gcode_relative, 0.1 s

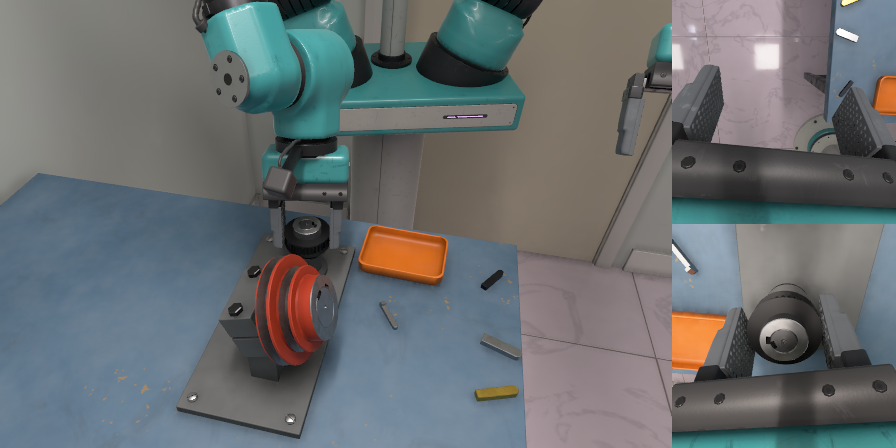R 577 -194 74, 32 -3 -95, -9 -100 1, 55. L 660 159 231, 49 -15 -86, -44 -90 -9, 94. Camera 1033 -188 484, -75 5 -66, 6 100 0

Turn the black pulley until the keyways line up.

T1 G91 G1 X0.1 Y0.1 Z0.0 A0.0 B0.2 C3.7 S45.8
